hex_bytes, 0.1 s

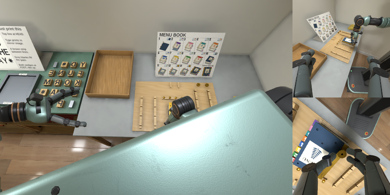R 150 732 206, 0 100 0, -78 0 -63, 25, tips 0 -21 145, 12 21 146, -12 21 146. L -256 461 190, 81 50 32, 37 0 -93, 126, tips 0 75 145, 12 -74 147, -12 -74 147. Base. Camera 816, 0 90 44, 100 0 0

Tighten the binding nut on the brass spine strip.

7FA8028177FD802549CCC800800800800800800800800800800800800800800800000800800800800800800800800800800800800
